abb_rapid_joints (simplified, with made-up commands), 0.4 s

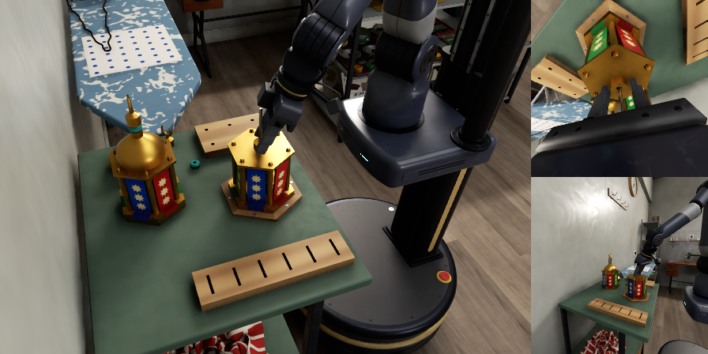R joints -26 16 110 -27 39 62, 443 114 148, 39 -13 -91, 30 95 -1, 38. Torso joints 480. Base. Camera 671 752 683, -25 -68 -68, -94 34 0
MoveAbsJ [-25.7,16.2,109.7,-27.0,39.0,62.0], v10, fine, tool0;
g_MoveTo 38.3;
Set_torso [480.0];
Set_base [0.0,0.0,0.0];

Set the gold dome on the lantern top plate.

MoveAbsJ [-23.1,14.9,103.9,-21.1,44.8,52.3], v100, fine, tool0;
Set_base [0.0,0.2,0.0];
